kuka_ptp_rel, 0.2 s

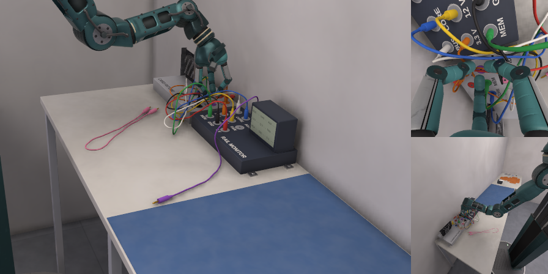R joints 16 27 75 -36 -72 -115, 569 -200 100, 17 -5 -98, -24 97 -9, 17, tips 0 -16 152, 15 8 153, -15 9 153. Torso joints 779. Base. Camera -589 -1072 677, 71 54 -45, 63 -77 6

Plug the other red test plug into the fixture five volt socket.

PTP_REL {A1 -0.23, A2 0.24, A3 -1.36, A4 -0.68, A5 0.26, A6 1.13}
GRIP(17.7)
